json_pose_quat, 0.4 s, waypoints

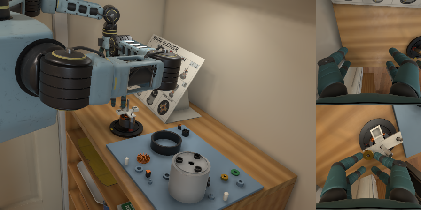R 466 38 97, 0 0 -100, -71 -71 0, 21, tips 18 -19 131, 19 19 131, -19 15 129, -19 -14 129. L 584 234 160, 0 -1 -100, -31 -95 1, 91, tips 18 53 131, 19 -54 131, -19 -53 131, -19 53 131. Base. Camera -208 -672 577, 71 55 -44, 65 -75 10
{"right": {"position": [0.466, 0.038, 0.097], "rotation": [0.002, 0.924, -0.382, 0.000], "gripper": 0.021, "thumb": [0.018, -0.019, 0.131], "index": [0.019, 0.019, 0.131], "middle": [-0.019, 0.015, 0.129], "ring": [-0.019, -0.014, 0.129]}, "left": {"position": [0.584, 0.234, 0.160], "rotation": [0.003, 0.988, -0.156, -0.001], "gripper": 0.091, "thumb": [0.018, 0.053, 0.131], "index": [0.019, -0.054, 0.131], "middle": [-0.019, -0.053, 0.131], "ring": [-0.019, 0.053, 0.131]}, "base": [0.000, 0.000, 0.000]}

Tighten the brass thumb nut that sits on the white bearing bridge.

{"right": {"position": [0.472, 0.042, 0.097], "rotation": [0.003, 0.842, -0.539, 0.000], "gripper": 0.002, "thumb": [0.018, -0.008, 0.127], "index": [0.019, 0.002, 0.124], "middle": [-0.019, 0.002, 0.125], "ring": [-0.019, -0.002, 0.125]}, "left": {"middle": [-0.019, -0.053, 0.132], "ring": [-0.019, 0.053, 0.132]}}
